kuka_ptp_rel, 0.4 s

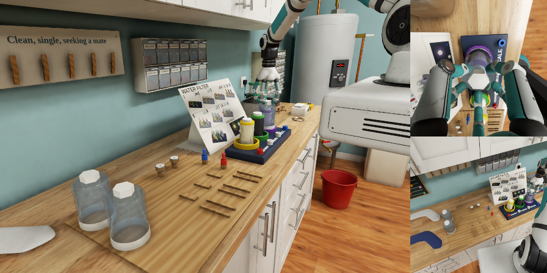R joints 35 54 69 0 57 -170, 610 -385 184, 0 0 -100, -70 71 0, 53, tips 0 -34 146, 33 -10 146, 21 28 146, -21 28 146, -33 -10 146. Torso joints 889. Base. Camera 20 645 416, 66 -68 -33, -72 -69 -3

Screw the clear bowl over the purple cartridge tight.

PTP_REL {A1 -0.01, A2 0.40, A3 -0.29, A4 0.00, A5 -0.10, A6 0.01}
GRIP(42.9)
SET_thumb({thumb_x 0.0, thumb_y 6.5, thumb_z 0.0})
SET_index({index_x -4.9, index_y 1.2, index_z 0.0})
SET_middle({middle_x -3.8, middle_y -3.7, middle_z 0.0})
SET_ring({ring_x 3.1, ring_y -3.0, ring_z 0.0})
SET_little({little_x 5.1, little_y 1.2, little_z 0.1})
